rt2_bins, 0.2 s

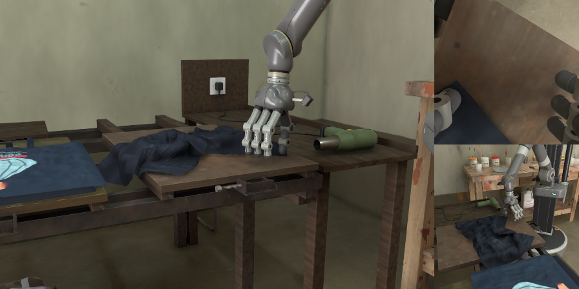R 519 -181 32, 6 13 -99, 39 91 14, 104, tips 0 -65 176, 30 62 178, 0 62 178, -30 62 178. Camera 336 964 302, 28 -94 -22, -96 -28 0

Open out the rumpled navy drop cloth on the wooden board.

0 123 132 127 128 128 128 81 128 128 129 128 128 128 128 128 128 128 128 128
